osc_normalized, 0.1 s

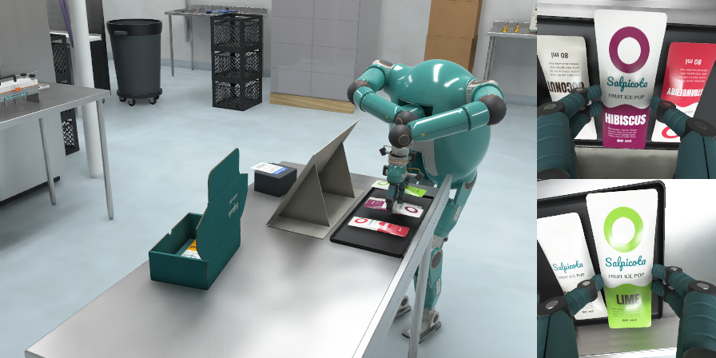R 443 187 52, 0 0 -100, -94 -33 0, 56, tips 0 -36 145, 12 37 146, -12 37 147. L 590 276 52, 0 -1 -100, 92 40 0, 56, tips 0 37 145, 12 -36 146, -12 -36 147. Base. Camera 1946 1272 797, -60 -71 -37, -77 64 1

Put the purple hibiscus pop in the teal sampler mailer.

[-0.045, -0.036, 0.085, 0.000, 0.000, 0.000, 0.35, 0.000, 0.000, 0.000, 0.000, 0.000, 0.000, 0.000, 0.000, 0.000, -0.054, -0.010, 0.088, 0.000, 0.000, 0.000, 0.35, 0.000, 0.000, 0.000, 0.000, 0.000, 0.000, 0.000, 0.000, 0.000, 0.000, 0.000, 0.000]
